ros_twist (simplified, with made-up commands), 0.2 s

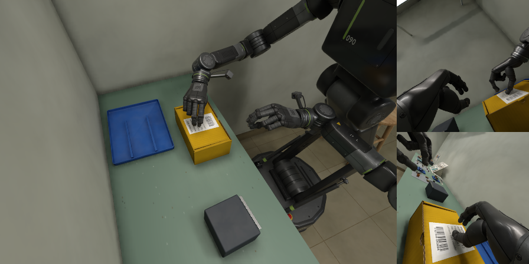R 538 -69 108, 24 48 -85, 39 75 53, 22, tips 24 27 124, 23 64 125, 6 64 125, -10 40 66, -22 39 60. L 389 42 171, 87 -12 -49, -49 -4 -87, 14, tips 15 -32 125, 24 -61 125, 7 -61 125, -10 -40 66, -22 -39 60. Base. Camera 675 424 676, -17 -61 -77, -96 27 0

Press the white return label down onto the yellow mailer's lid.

right_twist: {linear: {x: 0.087, y: 0.010, z: 0.003}, angular: {x: 0.00, y: 0.00, z: 0.00}}
right_gripper: {position: 0.031}
right_thumb: {thumb_x: -0.019, thumb_y: 0.009, thumb_z: -0.001}
right_index: {index_x: 0.000, index_y: 0.000, index_z: 0.000}
right_middle: {middle_x: 0.000, middle_y: 0.000, middle_z: 0.000}
right_ring: {ring_x: 0.000, ring_y: 0.000, ring_z: 0.000}
right_little: {little_x: 0.000, little_y: 0.000, little_z: 0.000}
left_twist: {linear: {x: 0.000, y: 0.000, z: 0.000}, angular: {x: 0.00, y: 0.00, z: 0.00}}
left_gripper: {position: 0.014}
left_thumb: {thumb_x: 0.000, thumb_y: 0.000, thumb_z: 0.000}
left_index: {index_x: 0.000, index_y: 0.000, index_z: 0.000}
left_middle: {middle_x: 0.000, middle_y: 0.000, middle_z: 0.000}
left_ring: {ring_x: 0.000, ring_y: 0.000, ring_z: 0.000}
left_little: {little_x: 0.000, little_y: 0.000, little_z: 0.000}
cmd_vel: {linear: {x: 0.000, y: 0.000}, angular: {z: 0.00}}
